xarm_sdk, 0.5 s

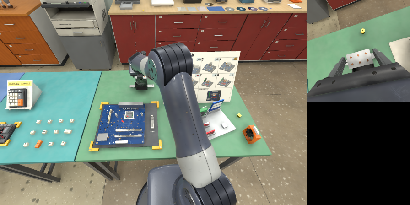R 693 232 101, 53 1 -85, 3 -100 0, 86. Base. Head 0 52. Camera 17 154 688, 62 0 -79, 0 -100 0
arm.set_servo_cartesian([692.8, 232.4, 101.1, 179.7, -32.2, 1.6])
arm.set_gripper_position(664)
base.move(0.0, 0.0, 0.0)
head.move(-0.1, 52.0)

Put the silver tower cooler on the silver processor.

arm.set_servo_cartesian([692.7, 232.5, 84.0, 179.7, -32.1, 1.7])
base.move(0.1, 0.1, 0.0)
